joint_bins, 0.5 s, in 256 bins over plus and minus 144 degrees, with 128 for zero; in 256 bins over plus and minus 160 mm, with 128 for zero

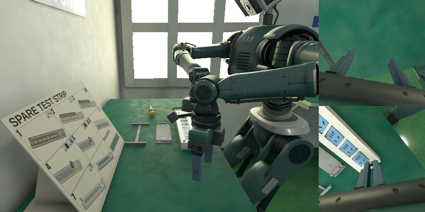R joints 88 -12 -102 89 -92 78 -139, 313 144 75, 0 -1 -100, -86 51 -1, 8. L joints 96 89 -109 118 -96 78 0, 341 410 86, 0 0 -100, -50 -87 0, 80. Torso joints 386. Base. Camera 453 887 402, 0 -96 -30, -100 0 0

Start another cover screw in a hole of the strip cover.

127 126 127 125 127 127 124 0 128 128 128 128 128 128 128 185 128 128 128 128
